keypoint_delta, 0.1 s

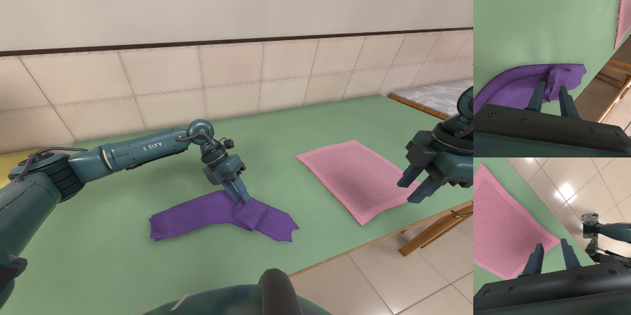R 385 317 263, 1 100 -1, -17 -1 -99, 34. L 12 412 316, 50 80 -33, 68 -60 -43, 28. Base. Camera 1271, 0 65 76, 100 0 0

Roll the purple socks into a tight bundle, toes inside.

L498478501490514507487508509
